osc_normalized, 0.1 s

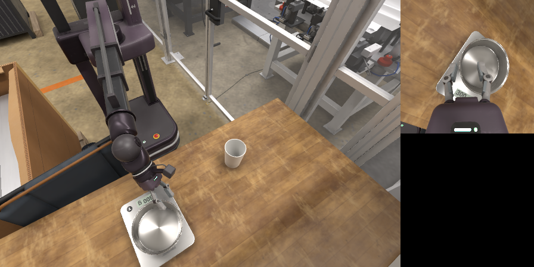R 930 -112 948, 65 16 -75, 56 -77 32, 37. Camera 1153 -123 1559, -50 30 -81, 52 85 -1

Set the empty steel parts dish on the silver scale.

[0.004, -0.004, 0.059, 0.000, 0.000, 0.000, -0.06]
